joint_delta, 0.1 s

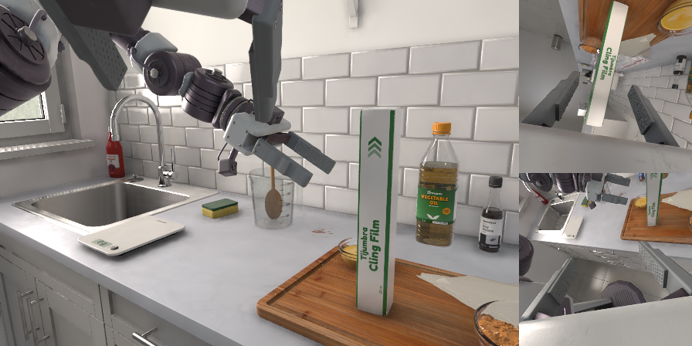R joints 96 24 -52 141 -64 5 -36, 305 99 338, -2 81 -58, 97 -14 -22, 104. L joints 25 119 -60 133 10 5 -93, 425 380 213, 76 -41 -50, 48 88 0, 80. Torso joints 708. Camera 369 -169 331, -5 98 -21, 100 5 -3

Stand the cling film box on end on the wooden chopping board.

R500499500499500500499500 L511520479501512520499500
